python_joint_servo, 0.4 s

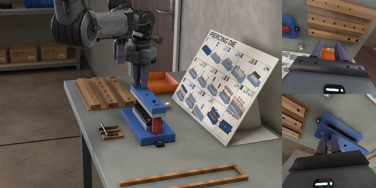R joints 5 -8 -51 79 30 -88 161, 336 77 135, 0 0 -100, 65 -76 0, 18. L joints 29 58 -66 104 -65 -34 122, 323 313 155, 0 0 -100, 0 100 0, 40. Torso joints 672. Base. Camera -65 -1207 605, 28 89 -35, 96 -29 1
right.servo_j([0.090, -0.143, -0.892, 1.373, 0.521, -1.535, 2.809])
right.gripper.move(0.018)
left.servo_j([0.513, 1.018, -1.154, 1.822, -1.138, -0.596, 2.124])
left.gripper.move(0.040)
torso.move(0.672)
base.move(0.000, 0.000, 0.000)

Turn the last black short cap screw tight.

right.servo_j([0.093, -0.105, -0.842, 1.408, 0.113, -1.549, 2.242])
left.servo_j([0.513, 1.018, -1.154, 1.821, -1.137, -0.595, 2.123])
